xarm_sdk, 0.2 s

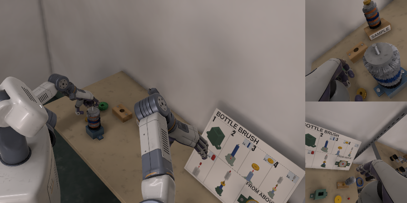R 518 59 1214, 0 0 -100, 100 0 0, 96, tips 15 -12 123, 21 106 124, 4 106 125, -13 107 122, -28 104 102. L 206 649 866, 5 -11 -99, -91 -42 0, 26, tips 16 -19 106, 16 -75 107, 6 -44 74, -10 -40 66, -21 -39 59. Base. Camera 299 -742 2116, 11 75 -65, 99 -12 3
right.set_servo_cartesian([517.7, 58.5, 1213.6, -180.0, 0.0, 90.0])
right.set_gripper_position(850)
right.move_thumb(14.9, -12.0, 123.1)
right.move_index(21.1, 105.6, 124.2)
right.move_middle(4.0, 106.3, 125.3)
right.move_ring(-12.5, 106.7, 121.6)
right.move_little(-28.1, 104.4, 102.2)
left.set_servo_cartesian([205.6, 649.0, 865.5, 179.9, -6.9, -64.9])
left.set_gripper_position(227)
left.move_thumb(15.9, -18.9, 106.3)
left.move_index(16.3, -75.3, 106.9)
left.move_middle(6.4, -43.9, 73.8)
left.move_ring(-9.7, -40.2, 65.7)
left.move_little(-20.9, -39.2, 58.9)
base.move(0.0, 0.0, 0.0)

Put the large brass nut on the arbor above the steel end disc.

right.set_servo_cartesian([517.7, 58.6, 1213.5, -180.0, 0.0, 90.0])
left.set_servo_cartesian([199.1, 664.3, 838.5, 180.1, -0.6, -64.9])
left.set_gripper_position(196)
left.move_thumb(15.9, -21.2, 105.9)
left.move_index(16.3, -72.1, 106.9)
left.move_middle(6.4, -43.9, 74.4)
left.move_ring(-9.8, -40.4, 65.6)
left.move_little(-21.0, -39.2, 59.9)
base.move(-0.1, 0.1, 0.0)
